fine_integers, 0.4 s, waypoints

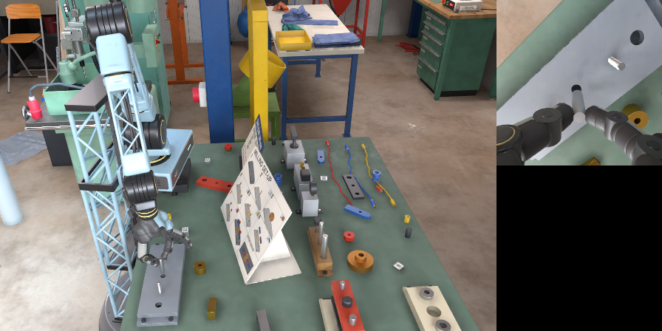R 220 -436 110, 5 3 -100, 56 82 6, 10, tips 0 -18 175, 30 95 176, 0 16 177, -30 95 176. Base. Camera 661 -1439 1103, -13 84 -53, 99 13 -2
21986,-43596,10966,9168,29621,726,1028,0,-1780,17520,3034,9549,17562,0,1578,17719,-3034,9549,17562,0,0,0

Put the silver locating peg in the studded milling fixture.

21848,-43491,9676,9192,29690,716,0,0,-845,17168,3034,9545,17561,0,21,17095,-3034,9544,17561,27,0,6
